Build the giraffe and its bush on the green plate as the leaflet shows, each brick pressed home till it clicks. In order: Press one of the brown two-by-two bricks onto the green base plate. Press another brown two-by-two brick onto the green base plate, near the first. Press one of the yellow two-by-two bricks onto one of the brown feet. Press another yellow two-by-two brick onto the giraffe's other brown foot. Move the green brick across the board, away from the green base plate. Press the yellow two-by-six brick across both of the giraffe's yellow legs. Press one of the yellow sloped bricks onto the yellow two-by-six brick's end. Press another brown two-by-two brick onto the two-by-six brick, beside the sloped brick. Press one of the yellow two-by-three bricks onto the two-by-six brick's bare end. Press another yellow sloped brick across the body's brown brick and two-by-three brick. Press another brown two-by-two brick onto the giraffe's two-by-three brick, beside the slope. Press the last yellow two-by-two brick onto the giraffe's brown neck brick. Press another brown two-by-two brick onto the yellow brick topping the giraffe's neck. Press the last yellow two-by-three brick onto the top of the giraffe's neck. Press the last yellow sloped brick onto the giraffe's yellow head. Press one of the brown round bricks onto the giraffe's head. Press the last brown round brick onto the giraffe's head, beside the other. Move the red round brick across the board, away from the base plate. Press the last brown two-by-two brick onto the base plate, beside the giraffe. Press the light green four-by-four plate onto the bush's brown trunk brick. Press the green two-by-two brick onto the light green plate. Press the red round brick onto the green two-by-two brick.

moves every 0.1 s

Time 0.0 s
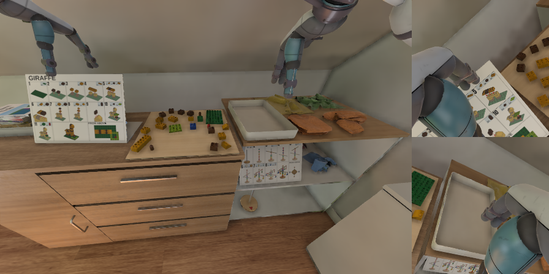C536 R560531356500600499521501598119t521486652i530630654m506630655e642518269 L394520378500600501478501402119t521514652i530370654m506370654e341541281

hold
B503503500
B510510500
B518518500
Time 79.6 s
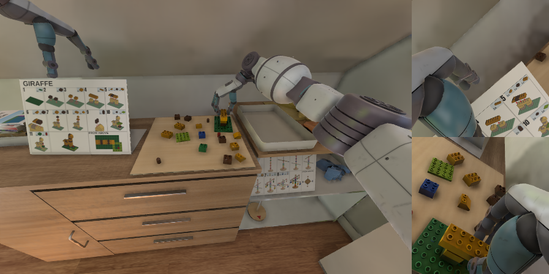C536 R527583418499600501400499509025t522534653i530580654m506581654e583541313 L394521378500600501478501402119t521514652i530370654m506370654e341542281

R499501501
R499501500
R499501499
Ri499480494m501489496
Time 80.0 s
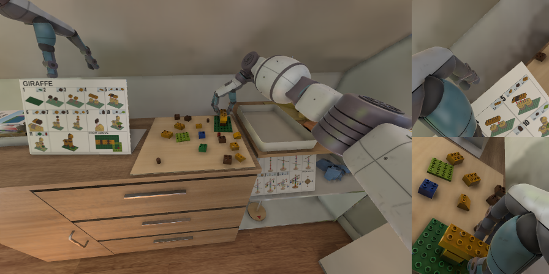C536 R527583418499600501400499509025t522534653i530580654m506581654e583541313 L394521378500600501478501402119t521514652i530370654m506370654e341542281

R501501499
R501502499
R500503500
R500505501
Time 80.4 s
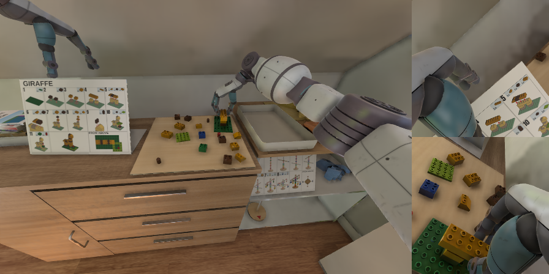C536 R527583418499600501400499509025t522534653i530580655m506581654e583541313 L394521378500600501478501402119t521514652i530370654m506370654e341542281

R500507501
R500508501
R500510501
R500512501
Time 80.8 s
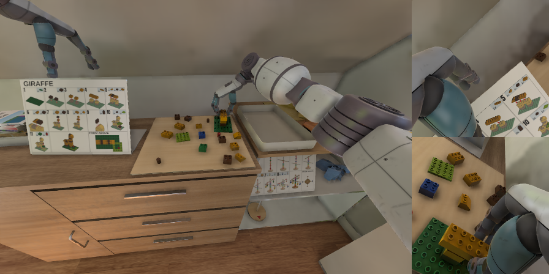C536 R527584418499600502400499509025t522534653i530579655m506580654e583542313 L394521378500600501478501402119t521514652i530370654m506370654e341542281

R500512501
R501513501
R501515501i500480493m500491497
R500517501
R500518501
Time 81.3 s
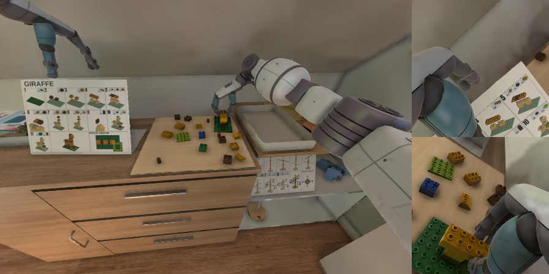C536 R527584418499600502400499509025t521534653i530579654m506580654e583542314 L394521378500600501478501402119t521514652i530370654m506370654e341542281

R500502502
R501502502
hold
hold
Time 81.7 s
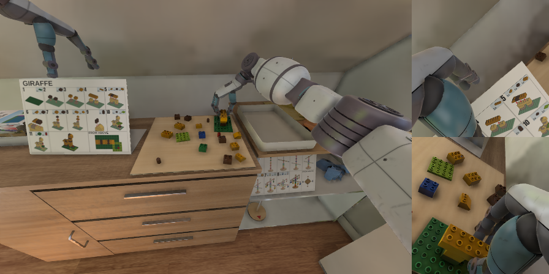C536 R527584418499600501400499509025t522534653i531579655m506580654e583542313 L394521378500600501478501402119t521514652i530370654m506370654e341542281

hold
hold
L520501504500505502500t500499500i500501500m500501500
R501503500 L541501507501510504500t500496501i500504501m500505500
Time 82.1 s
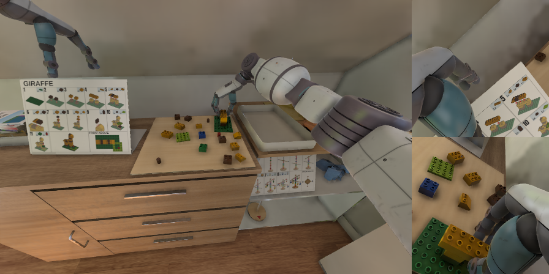C536 R527584418499600502400499509025t521534653i530579654m506580654e583542313 L396521379500600501476501403119t521513652i530371654m506370654e342542283

L555501509502514506500t500493501i500507501m500508500
L557500509502515507500t500491501i500509501m500510500
L558500509502515506500t500489500i500510500m500511500e526500535
L558501509502514505500t500489500i500510500m500511500
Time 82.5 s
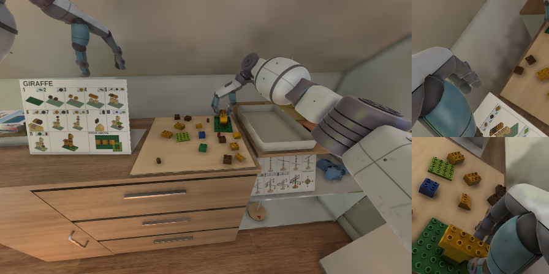C536 R527584418499600501400499509025t521534653i530579655m506580654e583542313 L419521382491599505456501410102t522503653i530381655m506381654e352543297

L557501509503514505500t500489500i500510500m500511500
L557501509503515505500t500489500i500511500m500511500
L556501508504515505500t500489500i500511500m500511500
L556501508504515505500t500489500i500511500m500511500
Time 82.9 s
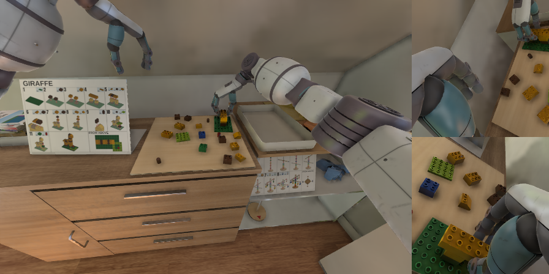C536 R527584418499600501400499509025t521534653i530579655m506580654e583542313 L443521385485598512438500421074t522490653i530395655m506395654e365543311

L556501508504515505500t500489500i500510500m500511500e531497526
L557501508504515504500t500490500i500510500m500510500
L556505508505514504500t500493500i500505500m500505500
L555510508505514503500t500498500i500504500m500503500
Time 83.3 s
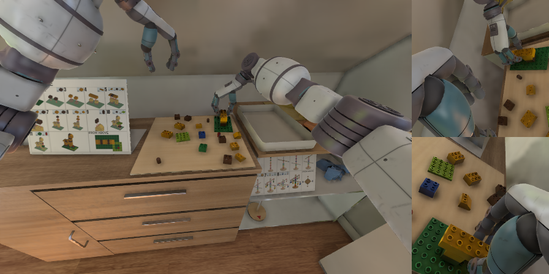C536 R527584418499600502400499509025t521534653i530579655m506580654e583542313 L463521388482596520425500434052t522479653i530406655m506406654e380542322

L553516508505515503500t500498500
L551521507505515503500t500496499i500505499m500503499
L549527507506515503500t499500500i500501500m500501500e522513511
L546532506506515502500t499500500e518516508
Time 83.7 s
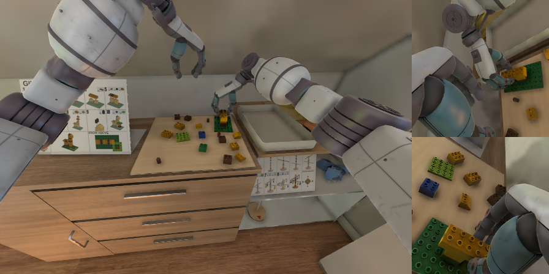C536 R527584418499600501400499509025t521534653i530579655m506580654e583542313 L488530391483593533411500454045t522475653i530410654m506409654e392546328

L542537506506515502500i500498500e516521506
L540541506506515502500e513524504
L537543505506515501500
L534545505506515501500
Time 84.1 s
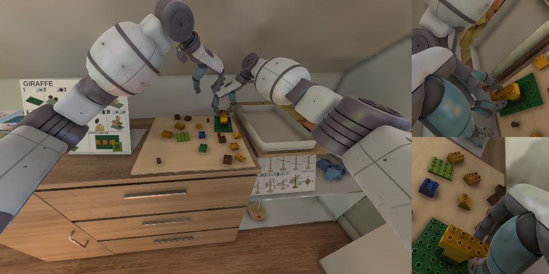C536 R527584418499600502400499509025t521534653i530579655m506580654e583542313 L506546394488589544403500474047t521476653i530408654m506408654e398555331

L532546505506514501500
L533546505507515500500
L532546507507515500500
L528545509506514500500
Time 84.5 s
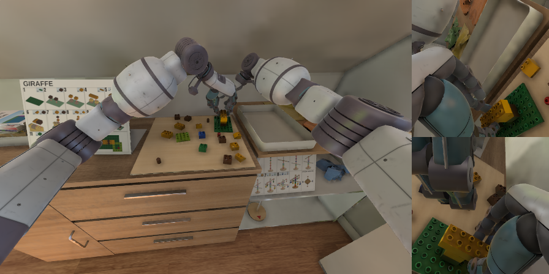C536 R527584418499600502400499509025t521534653i530579655m506580654e583542313 L520565396497584554400500495047t521476653i530408654m506408654e403567330

L520541511504510500500e506520497
L511533513503506499500e502514497
L504519510e501508498
hold
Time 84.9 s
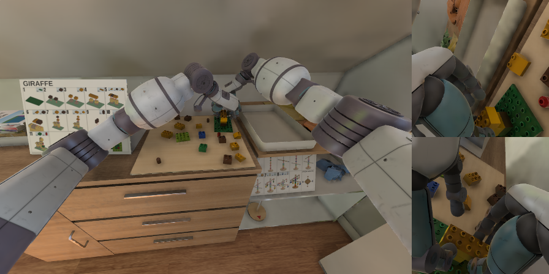C536 R527584418499600502400499509025t521534653i530579654m506580654e583542313 L526578401503582557400500505047t521476653i530408654m506408654e405574329

hold
hold
L500510505500501500500
L500520510
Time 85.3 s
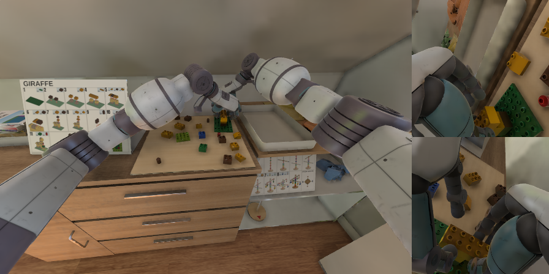C536 R527584418499600502400499509025t521534653i530579655m506580654e583542313 L526579402504582558400500506047t521476653i530408654m506408654e405574329

L500524512
L500520511
L501515510
L500512509
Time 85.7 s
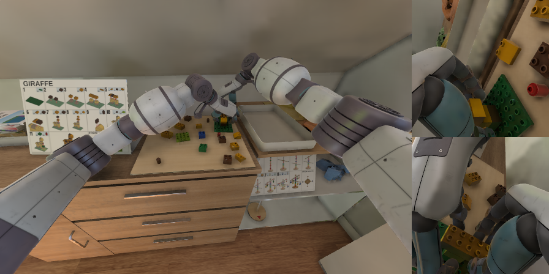C536 R527584418499600502400499509025t521534653i530579655m506580654e583542313 L526588406504582557400500506047t521476653i530408654m506408654e406578328

L500507505
hold
hold
Lt500498500i500501500m500502500
Lt500495500i500504500m500505500
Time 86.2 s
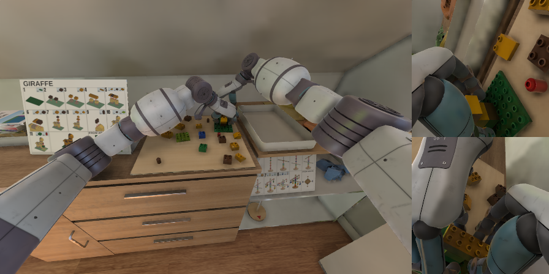C536 R527584418499600502400499509025t521534653i530579655m506580654e583542313 L526589407504582558400500506047t521476653i530408654m506409654e406579328

hold
Lt500496500i500504500m500505500
Lt500496500i500504500m500505500
Li500504500m500505500
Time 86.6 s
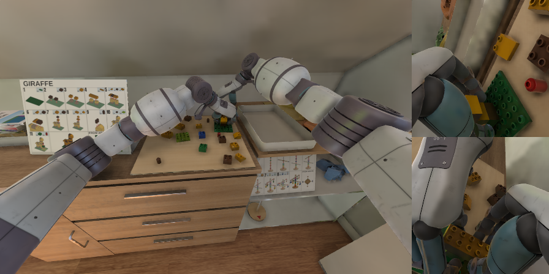C536 R527584418499600502400499509025t521534653i530579655m506580654e583542313 L526589407504582558400500506036t521471653i530413654m506415654e406579328

Lt500496500i500504500m500505500
Lt500496500i500504500m500501500
Lt500496500i500504500
L500501501t500501500i500504500m500499500
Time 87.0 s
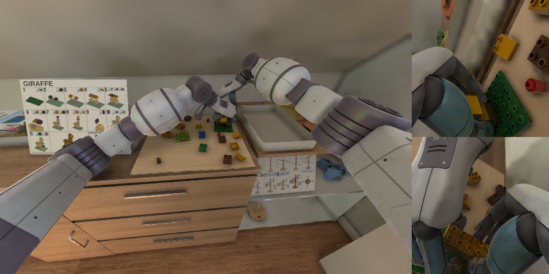C536 R527584418499600502400499509025t521534653i530579655m506580654e583542313 L526589407504582558400500506030t521468653i530418655m506417655e406579328

Lt501495499i500503499m500503499
Lt502483496i500510497m500507498
Lt503472491i500516494m500511496
Lt503471490i500518494
Lt503471490i500519494m500511496
Rm500490496
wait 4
L501501501
hold
hold
L500502501
R500501501 L500504501
R500500501 L500505501
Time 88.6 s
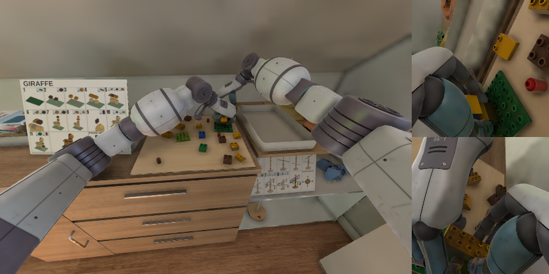C536 R527584418499600501400499509025t521534653i530579654m506580654e583542313 L526589407504582558400500506025t521465653i530419654m505419654e406579328

R501499501 L501506501
R501498501
R500497501 L500507501
R500496500
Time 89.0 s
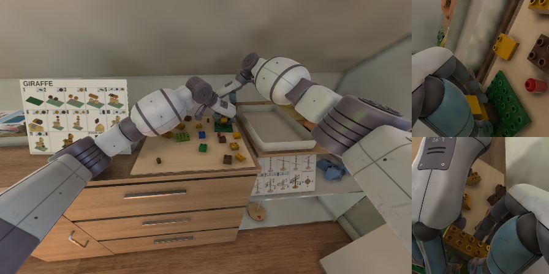C536 R527584418499600501400499509026t521533653i530579655m506580654e583542313 L527590407504581558400500506025t521465653i530419654m505419654e406579328

R500495500 L500507501
R500494500 L500508501
R499493501
hold
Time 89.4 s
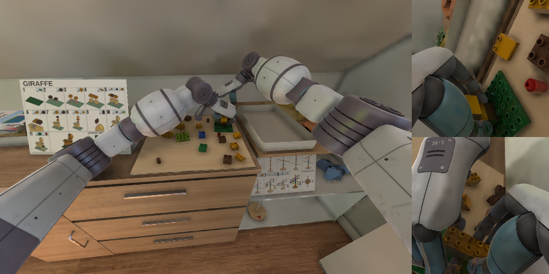C536 R527583418499600501400499509026t522533653i530579655m506580654e583541313 L527590407504581558400501506025t521465653i530420654m505419654e406579328

hold
hold
R501503501
hold
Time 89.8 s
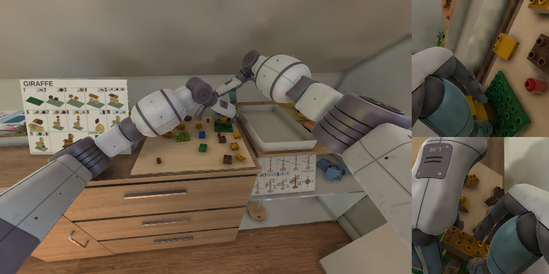C536 R527581418499600502400499509025t522533653i530579655m506580654e583541313 L527590408504581558400501506025t520465653i530420654m505419654e406579328

hold
R501502501
R501503501
hold
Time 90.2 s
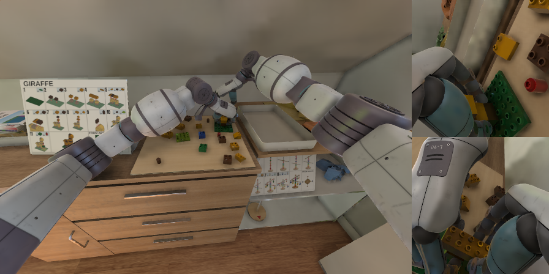C536 R527582418499600502400499509025t522533653i530579655m506580654e583541313 L527590408504581558400501506025t520465653i530420654m505419654e406579328

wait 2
R500500501 L500506500t502485496i499509497m501506498
R500499501 L500505500t500501500i500501500m500501500
R500499501 L500503501i500499500m500499500
R500499501 L499502501
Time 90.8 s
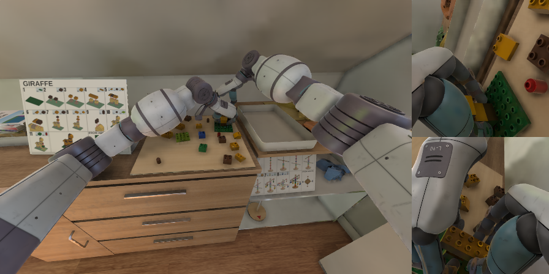C536 R527582418499600501400499509025t522533653i530579655m506580654e583541313 L527590407504582558400500506029t520468653i530418654m505418654e406579328

L499500501t501500500i500499500m500499500
L499497499i500499500m500499500
L499484489t500505500i500495500m500495500
L499470479499500500500t501509500i500490500m500491500
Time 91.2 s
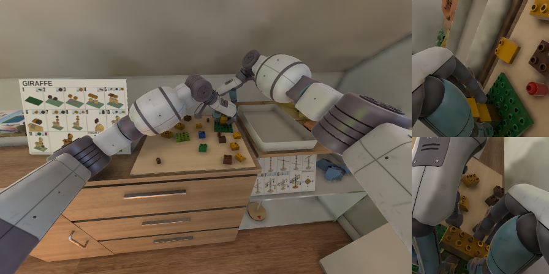C536 R527582418499600501400499509025t522533653i530579655m506580654e582541313 L526586404504582557400500506035t520470653i530415654m505414654e406578328

R500499499 L497462475494498500500t501509500
L493464477488496501500t501505500i500496500
L485469483484495501500t500501500e498477506
L477476488482494500500e494479503
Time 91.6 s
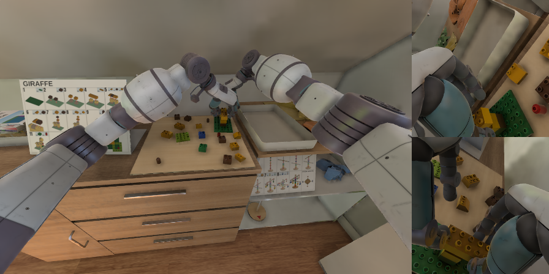C536 R527581418499600501400499509025t522533653i530579655m506580654e582541313 L521572395500590543400500501048t521476653i530408654m505408654e405570330

L469483494481493499500
L464490499481493499500
L462494502481493499500
L462498505481493499500
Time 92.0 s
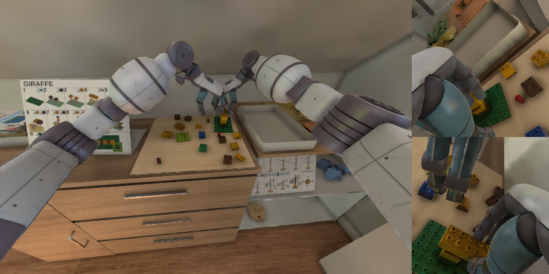C536 R527582418499600501400499509025t522533653i530579655m506580654e583541313 L507568394499598518400501491047t521476653i530409654m505408654e400566329

L462500508482493498500
L466503509483494498500
L479502507489496499500
L492501503
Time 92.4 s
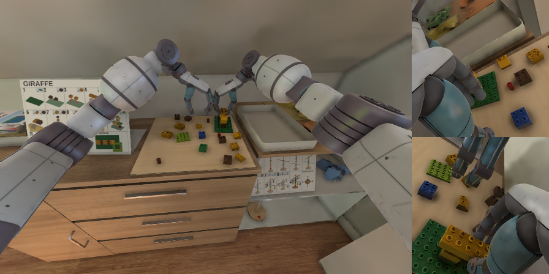C536 R527582418499600501400499509025t522533653i530579655m506580654e583541313 L496569396501600499401501484047t521476653i530409654m505408654e397566328

L500500500
hold
hold
hold
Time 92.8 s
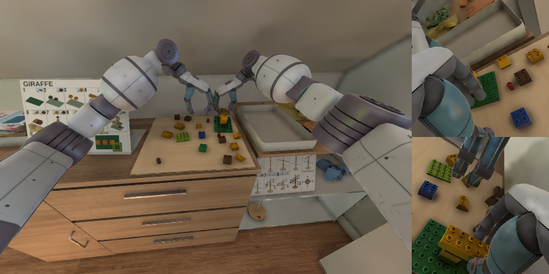C536 R527582418499600501400499509025t522533653i530579655m506580654e583541313 L495569396500600499401500484047t521476653i530409654m505408654e397566328

R499500500t502530490
R499499499 L499500500
hold
hold
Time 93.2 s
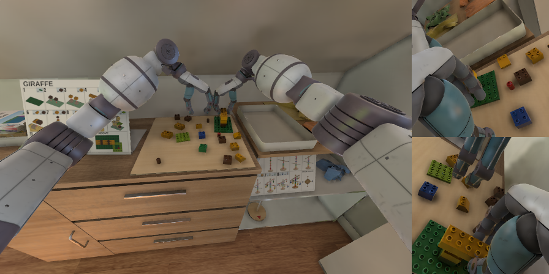C536 R527581418499600501400499509025t521533653i530579655m506580654e583541313 L495569396500600499401500484047t521476653i530409654m505408654e396566328

hold
R500500504499500500500
R500500508498500500500
R499500510498500500500
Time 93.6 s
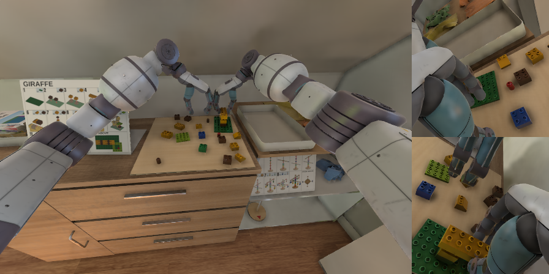C536 R527581420499600500400499509025t521533653i530579655m506580654e579540314 L495569396500600499401500484047t521476653i530409654m505408654e396566328

R499500508498500500500
hold
hold
hold
